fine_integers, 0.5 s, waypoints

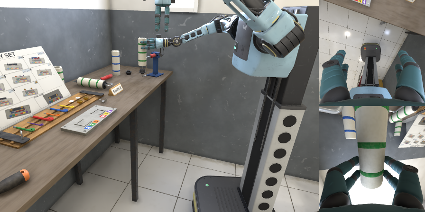R 589 -518 1049, 99 1 -10, -1 100 -1, 49, tips 19 -33 131, 19 32 131, -19 32 131, -19 -33 131. L 454 -22 1194, 0 0 -100, 0 -100 0, 112, tips 19 66 131, 19 -66 131, -19 -66 131, -19 66 131. Base. Camera 429 955 1260, 2 -91 -40, -100 -4 3
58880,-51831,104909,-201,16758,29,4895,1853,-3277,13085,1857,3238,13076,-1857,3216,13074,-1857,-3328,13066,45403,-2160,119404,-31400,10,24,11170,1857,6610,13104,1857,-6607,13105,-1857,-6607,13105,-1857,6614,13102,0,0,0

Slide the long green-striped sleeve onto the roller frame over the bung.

58880,-51831,101109,-133,16868,170,3401,1853,-2885,13007,1857,2444,12904,-1857,2542,12983,-1857,-2641,12972,45424,-2126,119405,-31408,8,12,11170,1857,6610,13104,1857,-6607,13105,-1857,-6607,13105,-1857,6614,13101,5,-9,0
